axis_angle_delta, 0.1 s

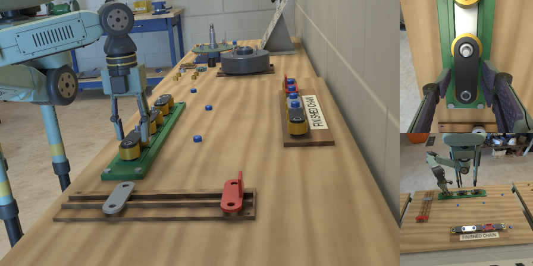R 527 -174 68, 0 0 -100, 99 11 0, 47. Base. Camera 933 -1031 380, -26 90 -33, 96 25 -9

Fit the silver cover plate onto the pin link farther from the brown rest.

position: 0.0 -0.2 1.4; rotation: -0.38 -0.91 -0.15 0.1
